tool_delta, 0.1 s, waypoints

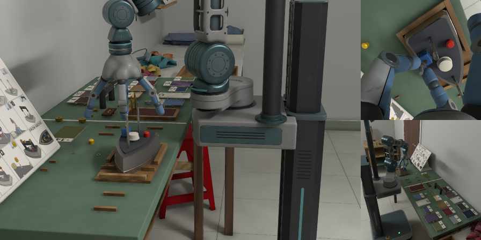R -159 366 1224, 0 100 1, 7 1 -100, 9, tips 0 -14 157, 97 0 156, 0 14 157, -98 0 156. Base. Camera 493, -1 31 95, 100 2 0

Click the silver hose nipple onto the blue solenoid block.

R502511510499500496491t500506497i500500500m500488494r500500500 B500500500
